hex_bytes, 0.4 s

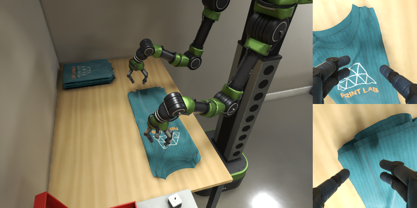R -105 772 1151, 5 100 2, 100 -5 -1, 50, tips 0 -34 146, 12 33 147, -12 33 146. L 19 773 667, 5 100 1, -99 4 15, 49, tips 0 34 146, 12 -33 147, -12 -33 147. Base. Camera 1716, 1 64 77, 100 -1 0

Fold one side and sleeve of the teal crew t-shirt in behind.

79D63795077283A7679978008008008008008008008008009F386C95088F7AD5BA9B8800800800800800800800800800800800800
